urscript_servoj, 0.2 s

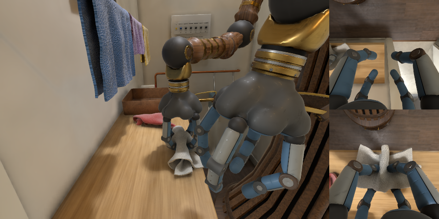R joints -31 18 -18 71 7 -90 2, 496 163 899, -4 0 -100, 69 72 -3, 32, tips 0 -27 177, 25 -1 176, -3 25 176, -24 1 176. L joints 10 -18 14 120 9 -90 -66, 431 394 983, 24 0 -97, -69 71 -17, 59, tips 0 39 179, 39 0 179, 0 -39 179, -39 0 179. Torso joints 668. Base. Camera 534 632 1202, 3 -93 -36, -100 -2 -3
servoj([-0.5361, 0.3176, -0.3139, 1.2471, 0.1249, -1.5787, 0.0272]) # right
rq_move(214) # right
set_thumb([0.000, -0.027, 0.177]) # right
set_index([0.025, -0.001, 0.176]) # right
set_middle([-0.003, 0.025, 0.176]) # right
set_ring([-0.024, 0.001, 0.176]) # right
servoj([0.1691, -0.3147, 0.2446, 2.1014, 0.1646, -1.5637, -1.1580]) # left
rq_move(178) # left
set_thumb([0.000, 0.039, 0.179]) # left
set_index([0.039, 0.000, 0.179]) # left
set_middle([0.000, -0.039, 0.179]) # left
set_ring([-0.039, 0.000, 0.179]) # left
set_torso([0.668])
set_base([0.000, 0.000, 0.0000])

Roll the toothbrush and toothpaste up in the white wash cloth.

servoj([-0.5387, 0.3115, -0.3171, 1.2365, 0.1309, -1.5588, 0.0135]) # right
rq_move(233) # right
set_thumb([0.000, -0.023, 0.175]) # right
set_index([0.018, 0.000, 0.173]) # right
set_middle([0.000, 0.018, 0.173]) # right
set_ring([-0.018, 0.000, 0.174]) # right
set_thumb([0.000, 0.038, 0.179]) # left
set_base([0.000, 0.000, 0.0002])
